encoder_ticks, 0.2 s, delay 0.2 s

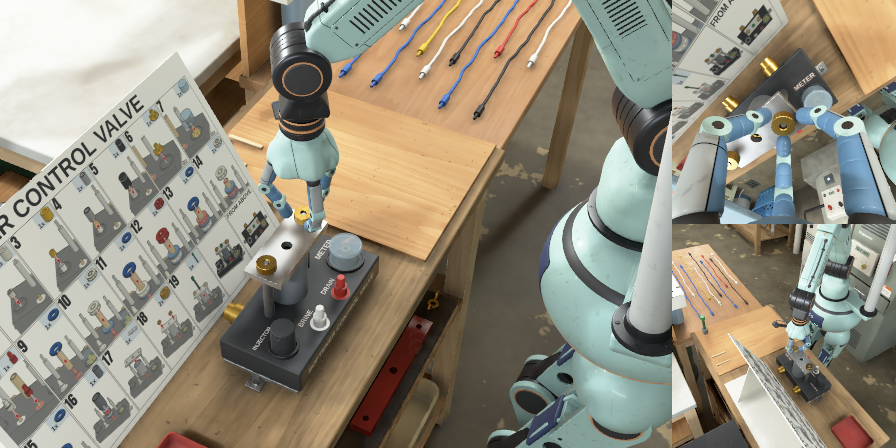R joints -30 23 108 -3 45 -167, 403 233 164, 0 0 -100, -95 -32 0, 33, tips 0 -24 147, 21 12 147, -21 12 147. Torso joints 309. Base. Camera -49 1047 1067, 31 -63 -71, -89 -45 1
1709,2306,3273,2010,2562,153,33,0,-24,147,21,12,147,-21,12,147,309,0,0,2048

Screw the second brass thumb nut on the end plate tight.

1709,2306,3273,2010,2562,143,22,0,-18,147,16,10,147,-16,9,147,309,0,0,2048
